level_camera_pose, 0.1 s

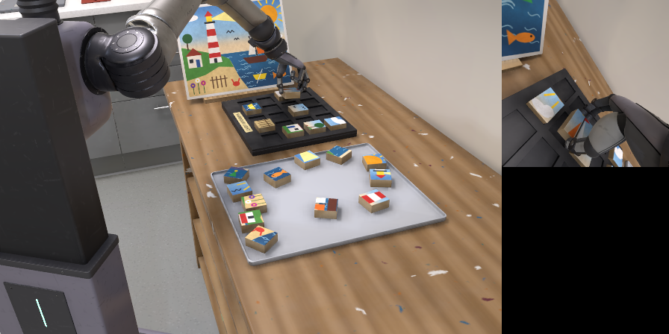R 84 545 1351, -7 99 -12, 96 10 27, 39, tips 13 12 105, 19 64 105, 5 64 105, -8 37 47. Base. Camera 610, -3 51 86, 100 5 0
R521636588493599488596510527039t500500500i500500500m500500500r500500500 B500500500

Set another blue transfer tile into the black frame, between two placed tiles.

R521641588493599488596510528024t501513498i500494499m500494498
